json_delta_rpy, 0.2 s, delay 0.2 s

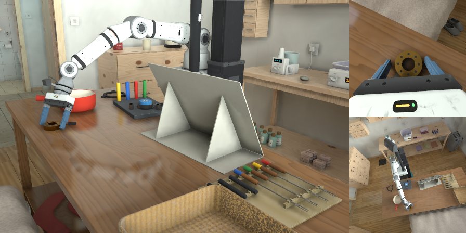R 6 836 16, -23 47 -85, 90 44 0, 90. Base. Camera -1220 1269 449, 72 -62 -31, -65 -76 1

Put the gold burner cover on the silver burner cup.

{"arm": {"position": {"x": 0.1, "y": 0.1, "z": 0.0}, "rotation": {"roll": -0.4, "pitch": 0.3, "yaw": 0.0}, "grip": 0.45}}
